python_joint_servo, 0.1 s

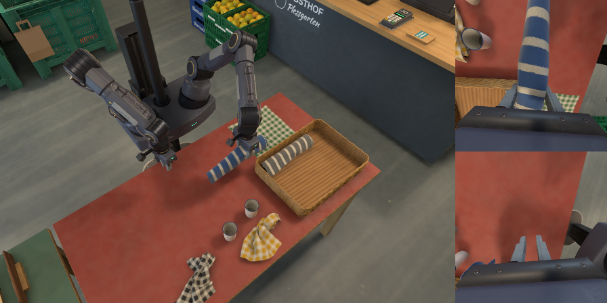R joints -6 16 0 117 -26 53 104, 380 -206 182, 0 0 -100, -99 -16 0, 20. L joints -7 46 19 75 -32 75 -56, 530 84 196, -7 0 -100, -100 2 7, 52. Torso joints 534. Base. Camera 1085 -428 1216, -47 36 -80, 62 78 -1
right.servo_j([-0.112, 0.271, 0.008, 2.042, -0.448, 0.926, 1.819])
right.gripper.move(0.020)
left.servo_j([-0.122, 0.797, 0.327, 1.315, -0.551, 1.312, -0.986])
left.gripper.move(0.052)
torso.move(0.534)
base.move(0.000, 0.000, 0.000)

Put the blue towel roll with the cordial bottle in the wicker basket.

right.servo_j([-0.113, 0.272, 0.008, 2.042, -0.449, 0.926, 1.820])
left.servo_j([-0.122, 0.795, 0.328, 1.312, -0.549, 1.315, -0.987])
left.gripper.move(0.043)
base.move(0.001, 0.002, 0.000)
